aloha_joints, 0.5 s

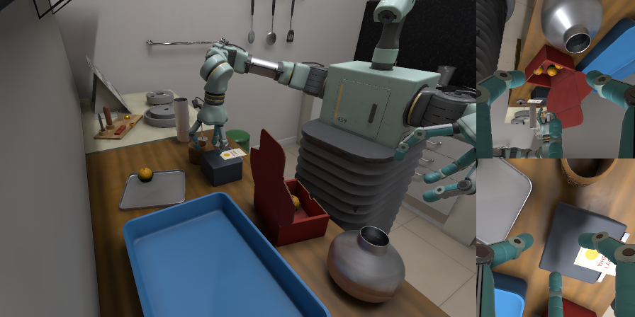R joints 107 44 -100 104 -120 110 45, 505 -250 122, 8 -9 -99, -92 37 -11, 62, tips 0 -39 146, 34 20 146, -34 19 147. L joints 93 79 -57 123 -93 103 65, 374 290 250, 26 -50 -82, 73 66 -17, 81, tips 0 49 147, 42 -24 147, -42 -24 147. Torso joints 275. Base. Camera 884 399 503, -53 -69 -50, -80 60 2
[1.628, 1.382, -1.002, 2.145, -1.622, 1.790, 1.126, 0.57, 0.000, 0.049, 0.147, 0.042, -0.024, 0.147, -0.042, -0.024, 0.147, 1.868, 0.775, -1.749, 1.815, -2.099, 1.926, 0.779, 0.44, 0.000, -0.039, 0.146, 0.034, 0.020, 0.146, -0.034, 0.019, 0.147, 0.275, 0.000, 0.000, 0.000]

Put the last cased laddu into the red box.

[1.628, 1.382, -1.002, 2.146, -1.622, 1.790, 1.127, 0.58, 0.000, 0.050, 0.147, 0.043, -0.025, 0.146, -0.043, -0.025, 0.146, 1.777, 0.686, -1.774, 1.187, -2.056, 1.716, 0.229, 0.44, 0.000, -0.038, 0.147, 0.034, 0.020, 0.146, -0.034, 0.019, 0.147, 0.275, 0.000, 0.000, 0.000]
